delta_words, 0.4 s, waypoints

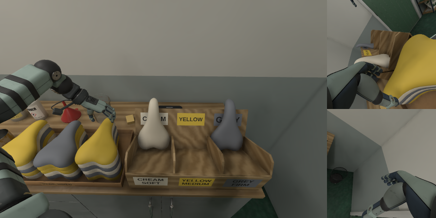R 532 207 117, 1 100 0, 74 -1 67, 81, tips 13 -10 103, 18 89 104, 3 90 105, -11 90 102. L -259 451 445, 1 100 8, -100 1 2, 71, tips 13 2 104, 17 -81 105, 3 -81 105, -11 -81 102. Base. Head 23 41. Camera 1549, 0 66 75, 100 0 0

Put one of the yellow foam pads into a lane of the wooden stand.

R away 1 L down 41 tipaway 1 tipright 1 close 3t500497500i500501500m500501500r500503500 B500500500
